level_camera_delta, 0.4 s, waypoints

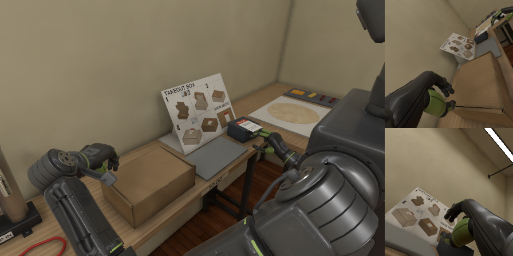R 274 516 823, -68 32 66, -19 -94 27, 30, tips 15 25 125, 24 69 125, 6 69 125, -10 40 66, -21 39 60. L -228 436 518, -1 92 39, -22 38 -90, 14, tips 15 -32 124, 23 -61 125, 6 -61 125, -10 -40 66, -22 -39 60. Base. Camera 1412, 1 49 87, 100 -2 0

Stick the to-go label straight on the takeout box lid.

R560510583510511502501t500500500i500500500m500500500r500500500l500500500 L498498505496500499501t500500500i500500500m500500500r500500501l501500501
